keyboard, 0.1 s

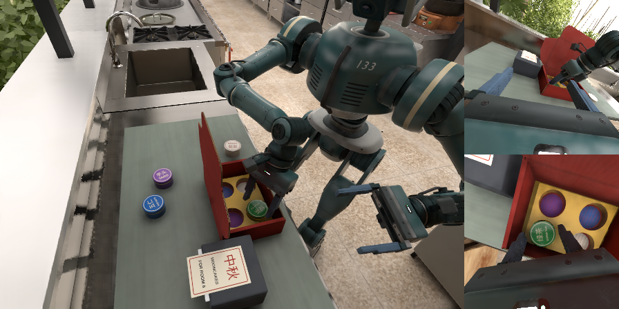R 86 519 360, -23 94 -24, -72 0 69, 64. L 266 438 271, -99 7 -11, -13 -20 97, 110. Base. Camera 588, 3 69 72, 100 -4 0

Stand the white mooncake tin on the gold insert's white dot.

R> a2 r17 w4
